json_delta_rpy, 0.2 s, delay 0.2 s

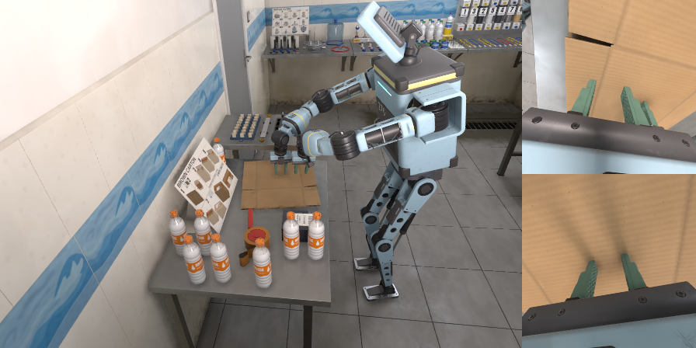R 564 -133 25, 1 0 -100, -100 -1 -1, 39. L 467 -44 81, 9 -23 -97, 100 1 9, 41. Base. Camera 654 1379 1044, 1 -83 -56, -100 3 -7

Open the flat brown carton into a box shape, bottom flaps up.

{"right": {"grip": 0.37}, "left": {"position": {"x": -6.5, "y": 0.1, "z": -13.3}, "rotation": {"roll": 0.2, "pitch": 0.0, "yaw": -0.1}, "grip": 0.00}}
